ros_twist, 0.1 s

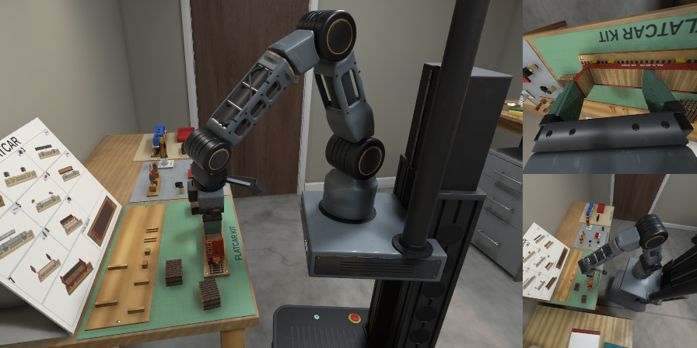R 414 150 66, 7 -31 -95, -21 92 -32, 90. Base. Camera 274 815 477, 3 -91 -42, -100 -4 1

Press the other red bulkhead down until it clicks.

twist: {linear: {x: -0.010, y: 0.003, z: -0.035}, angular: {x: 0.12, y: -0.01, z: 0.00}}
gripper: {position: 0.090}
cmd_vel: {linear: {x: 0.000, y: 0.000}, angular: {z: 0.00}}
